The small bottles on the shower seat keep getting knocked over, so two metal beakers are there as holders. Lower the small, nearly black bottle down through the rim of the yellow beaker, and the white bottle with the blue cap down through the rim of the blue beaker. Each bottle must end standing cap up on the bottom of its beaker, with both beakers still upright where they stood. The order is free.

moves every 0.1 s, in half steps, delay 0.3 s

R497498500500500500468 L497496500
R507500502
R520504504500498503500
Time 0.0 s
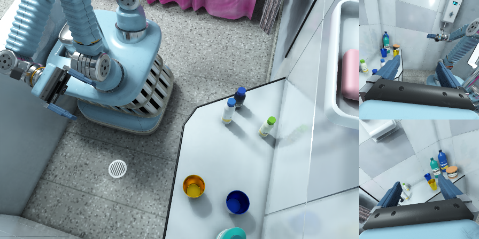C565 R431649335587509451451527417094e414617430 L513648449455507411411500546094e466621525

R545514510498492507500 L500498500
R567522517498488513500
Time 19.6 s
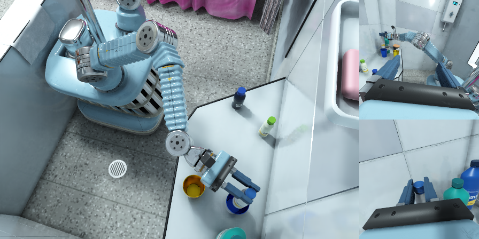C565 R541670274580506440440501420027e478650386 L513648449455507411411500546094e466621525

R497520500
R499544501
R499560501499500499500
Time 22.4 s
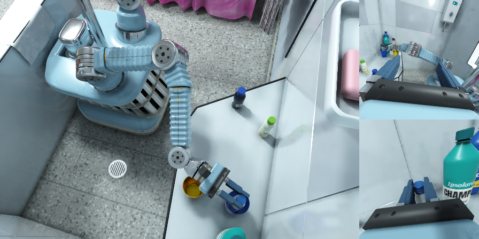C565 R541699274580505440439501420027e487667384 L513648449455507411411500546094e466621525

hold
hold
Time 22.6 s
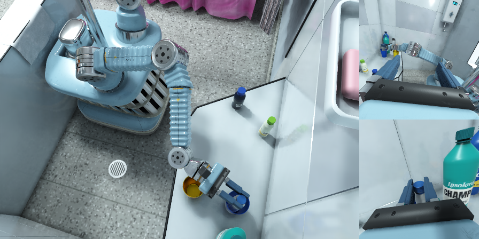C565 R541699274580505440439501420027e487667383 L513648449455507411411500546094e466621525

hold
R497498500500500500519
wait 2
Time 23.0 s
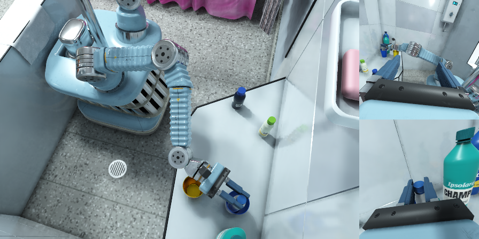C565 R541699274579505440439501420027e487667384 L513648449455507411411500546094e466621525

hold
hold
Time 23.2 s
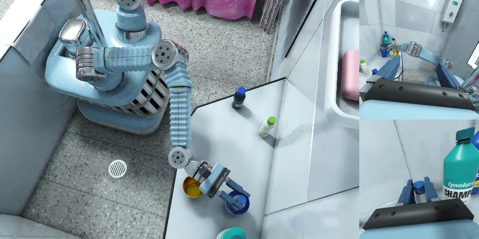C565 R541699274579505440439500420037e487667384 L513648449455507411411500546094e466621525

hold
R493484507
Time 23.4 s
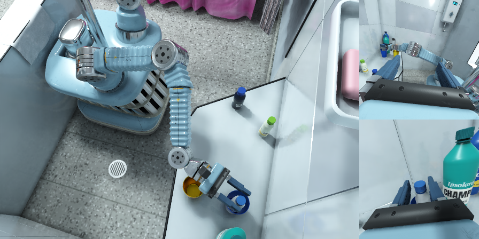C565 R540699274579505440439500420046e487667384 L513648449455507411411500546094e466621525

R484470515
R469454534501496504500
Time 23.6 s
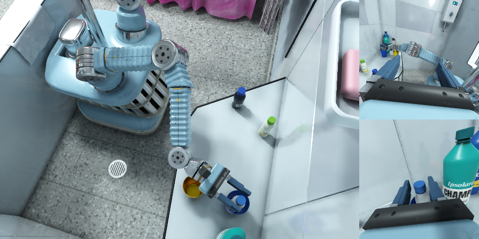C565 R540699274579505440439500420046e487667384 L513648449455507411411500546094e466621525

R455448555501490510500
R447450578504482516500
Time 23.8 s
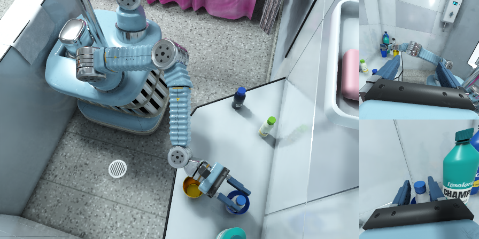C565 R540698274579505439439500420046e487667384 L513648449455507411411500546094e466621525

R446462595505476520517
R450474608506472524500
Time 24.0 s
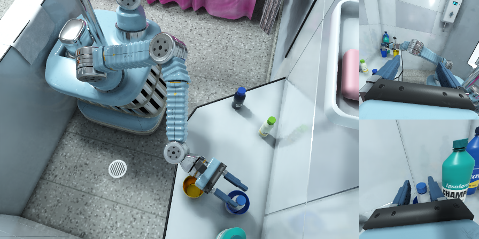C565 R537694278580507441441500420046e485663386 L513648449454507411411500546094e466621525

R455484617505470526500
R465494619506470527500
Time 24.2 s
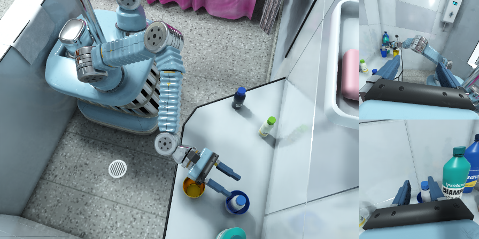C565 R531690286583512446446497416046e482655391 L513648449454507411411500546094e466621525

R475502623506468527500
R486508624507468529500e472474567
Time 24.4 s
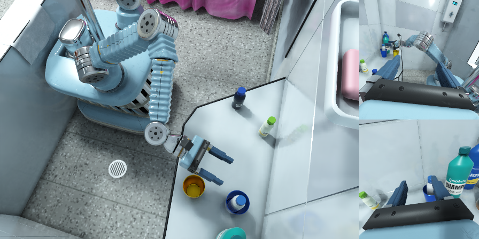C565 R526688296586520454454494412063e478648397 L513648449454507411411500546094e466621525

R493510623507468529500e477484567
R505514623507468529500e480490567
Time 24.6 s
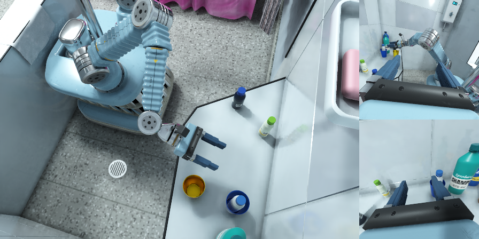C565 R523687308588528462463492407063e475643403 L513648449454507411411500546094e466621525

R513516621506468527500e480494564
R524520621506468527500e483502562
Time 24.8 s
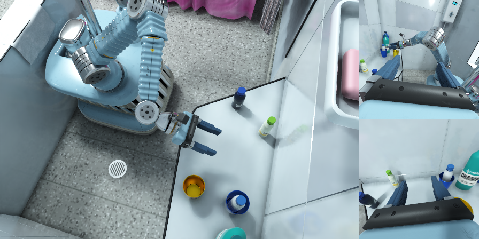C565 R522688320589537472473491404063e471640409 L513648449454507411411500546094e466621525

R533522619507468529500e488508557
R543522615506468527500e493514552
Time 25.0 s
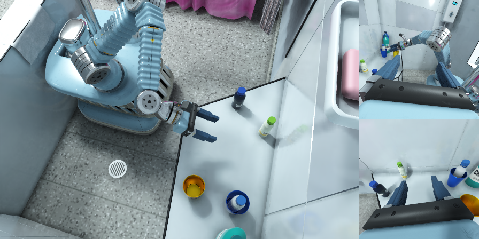C565 R523690331587545482484491402063e469639416 L513648449454507411411500546094e466621525

R550522611507470526500e497518547
R555522604506472524500e503520538
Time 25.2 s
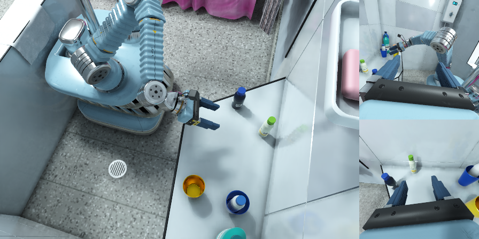C565 R525692343584553492495492400063e468639423 L513648449454507411411500546094e466621525

R558522593505476520500e507522529
R555520575504480516500e512520519
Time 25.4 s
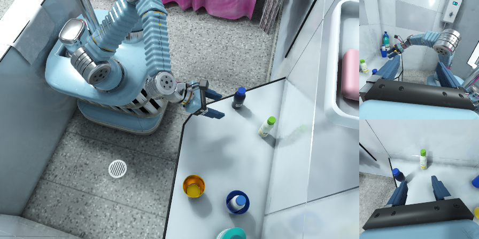C565 R529695354580561501506494400063e467640428 L513648449454507411411500546094e466621525

R547518554502486511500e512520510
R534512534e511516506
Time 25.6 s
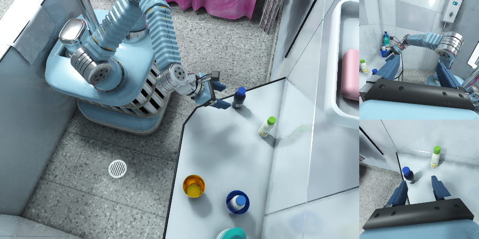C565 R535697364574567509515497401063e467642432 L513648449455507411411500546094e466621525

R523510519501498501500
R511504509
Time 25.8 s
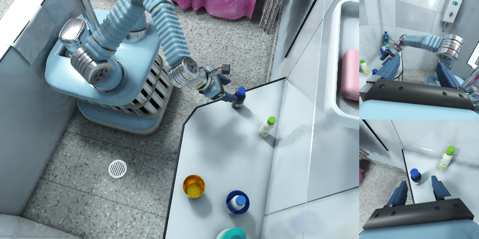C565 R540699371570570514521499402063e467644434 L513648449455507411411500546094e466621525

hold
hold
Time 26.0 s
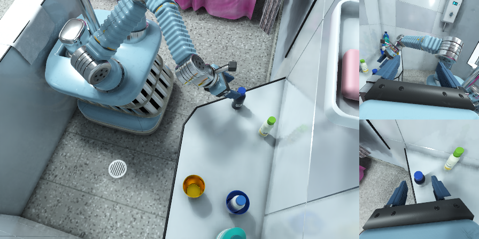C565 R544701374568572516523499403063e469646435 L513648449455507411411500546094e466621525

R499496499
hold
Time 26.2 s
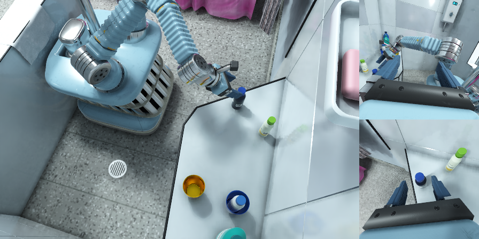C565 R545701374568571516523500403063e469646435 L513648449455507411411500546094e466621525

R503500500
R510510502
R520522504
R529532506
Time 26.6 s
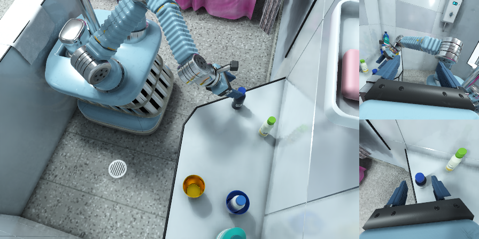C565 R545701374568571516523500403063e469646435 L513648449455507411411500546094e466621525

R534534507
R531530507
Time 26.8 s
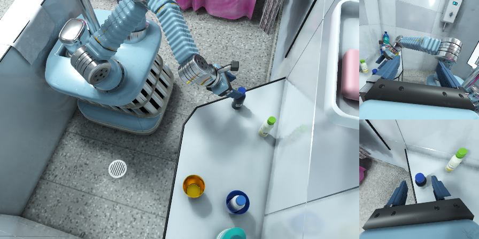C565 R546702375568571516523500403063e469647435 L513648449455507411411500546094e466621525

R524520505
R515514502
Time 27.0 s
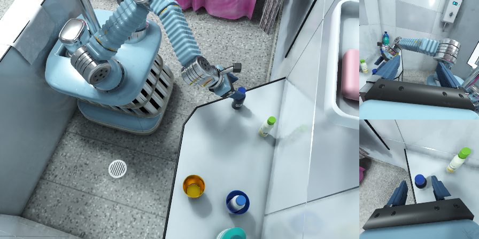C565 R548705375568571516523500403063e471649435 L513648449455507411411500546094e466621525

R508506500
hold
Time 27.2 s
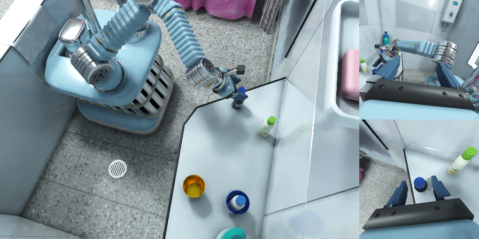C565 R552709376568571516523500403063e473651435 L513648449455507411411500545094e466621525

hold
hold
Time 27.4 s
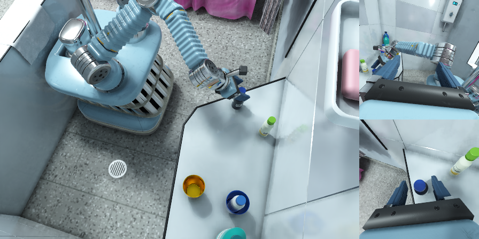C565 R554711376568571516523500403063e474652434 L513648449455507411411500546094e466621525

R497496500500500500460
R497496500500500500460
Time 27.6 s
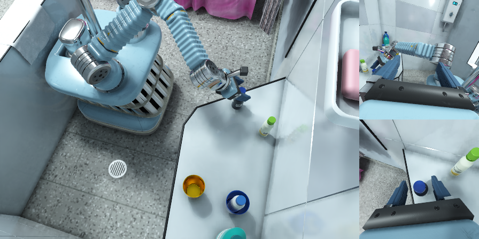C565 R554711376568571516523500403063e474652434 L513648449455507411411500546094e466621525

R499498499500500500460
R499498499500500500460
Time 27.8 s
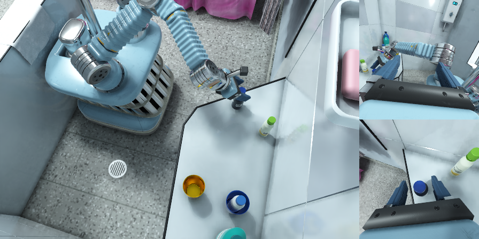C565 R554711376568571516523500403063e474652434 L513648449455507411411500546094e466621525

hold
hold
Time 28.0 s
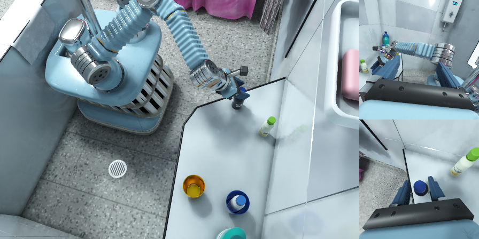C565 R554711377568571516523500403040e474652435 L513648449455507411411500546094e466621525

hold
hold
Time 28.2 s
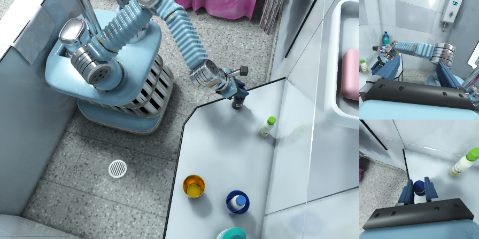C565 R554711376568571516523500403029e474652434 L513648449455507411411500546094e466621525

R499488499
R496476496e499498499
R492456488500502500500e494490497
R485442475500506500500e490482493
R474434454501512499500e488474484
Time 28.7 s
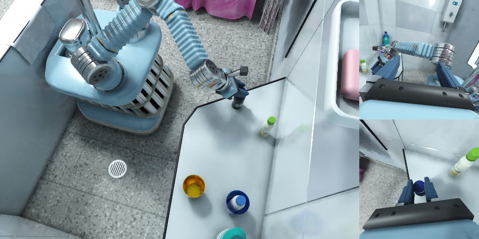C565 R554711376568572516523500403029e474652434 L513648449455507411411500546094e466621525

R463432433501516499500
R454438414500520500500
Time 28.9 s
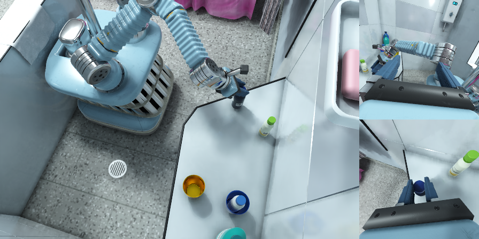C565 R553706375568572515522500402029e473650434 L513648449455507411411500546094e466621525

R449446406500522500500
R446456400500524500500e499482460
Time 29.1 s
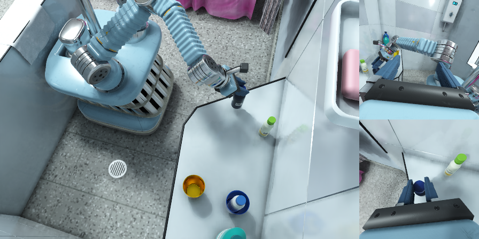C565 R551700370569571512518500402029e472647432 L513648449455507411411500546094e466621525

R444462397499524499500e503488459
R444468397500526500500e506490456
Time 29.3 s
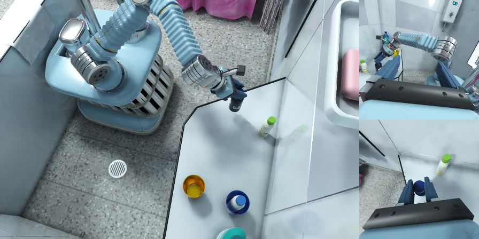C565 R546694362569572508511500401029e471644428 L513648449455507411411500546094e466621525

R442472396500526500500e505488452
R442474396500526500500e505490449
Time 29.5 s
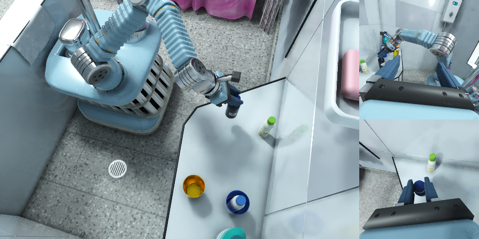C565 R542691355570571504505500400029e470643426 L513648449455507411411500546094e466621525

R441478394499526499500e505494446
R438480394500526500500e504496442
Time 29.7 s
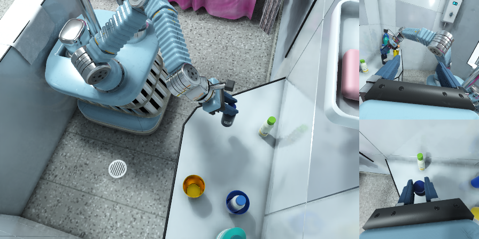C565 R537688345570571498497500400029e471642422 L513648449455507411411500546094e466621525

R438482394500526500500
R441482394500526500500
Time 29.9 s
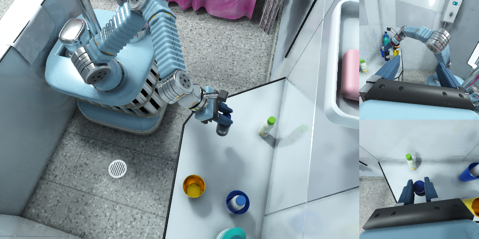C565 R532686335570571492489500401029e471641417 L513648449455507411411500546094e466621525

R441484394499524499500
R441486397497522500500e500504432
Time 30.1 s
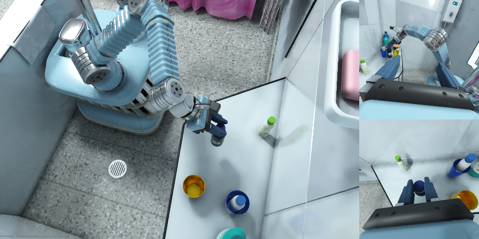C565 R526684324569571486480500402029e472640411 L513648449455507411411500546094e466621525

R443488403500520500500e500506432
R450492416500518500500e500508438
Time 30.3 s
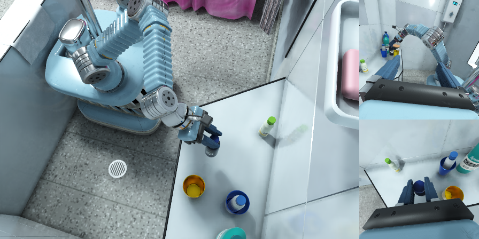C565 R520683314567571481472501404029e472640405 L513648449455507411411500546094e466621525

R458494430499514499500
R472498452
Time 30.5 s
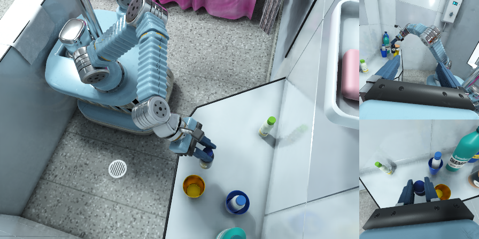C565 R515682304566571475465500406029e471639398 L513648449455507411411500545094e466621525

R480500469
R491500487
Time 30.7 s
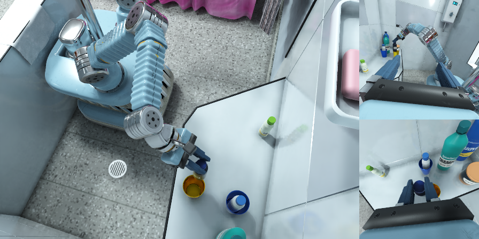C565 R510681295564572472459501409029e471640392 L513648449455507411411500545094e466621525

hold
hold
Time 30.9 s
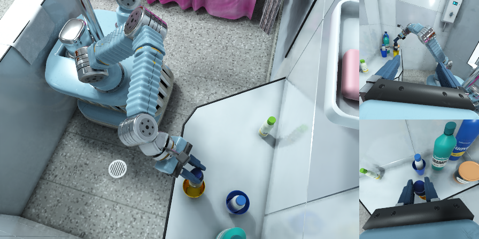C565 R507681290563571469456500410029e470640388 L513648449455507411411500545094e466621525

R499496501
hold
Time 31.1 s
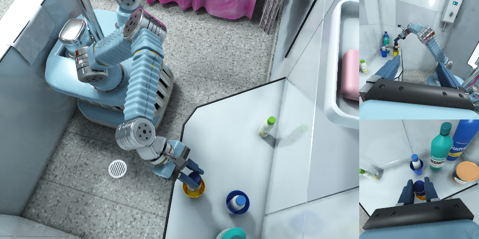C565 R506682288563571469456500410029e470640386 L513648449455507411411500546094e466621525

R499502501
R499514501
R499532501
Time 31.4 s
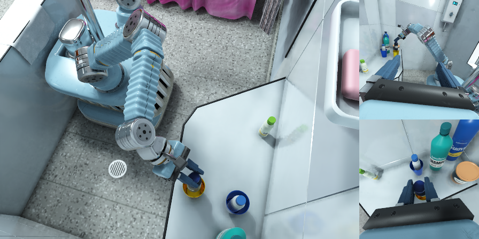C565 R506681288563571469456500410029e470640386 L513648449455507411411500546094e466621525

R499552501
R500564500
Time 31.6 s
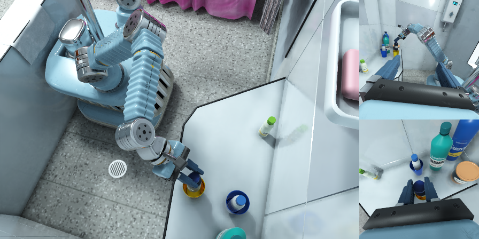C565 R506682288563571469456500410029e470640386 L513648449455507411411500546094e466621525

R499566501e520524495
R497562500
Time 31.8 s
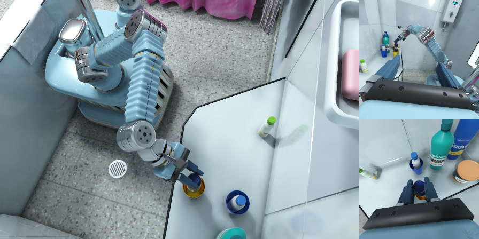C565 R506686288563571469456500410029e471641386 L513648449455507411411500546094e466621525

R499556501
R497548500
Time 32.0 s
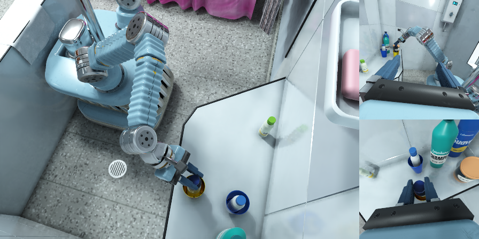C565 R506693288563571469456500410029e472642386 L513648449455507411411500546094e466621525

R499542501
R499534501
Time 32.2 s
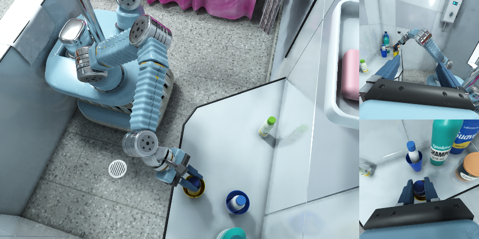C565 R506700288563571469456500410029e474646385 L513648449455507411411500546094e466621525

R499528501
R499518501
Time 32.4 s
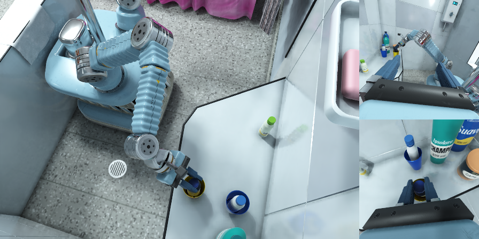C565 R506705288563571469456500410029e475647384 L513648449455507411411500546094e466621525

R499512501
R497504500
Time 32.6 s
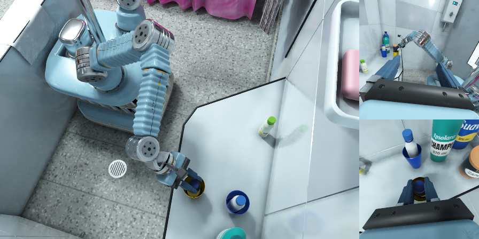C565 R506707288563571469456500410029e475647384 L513648449455507411411500546094e466621525

hold
hold
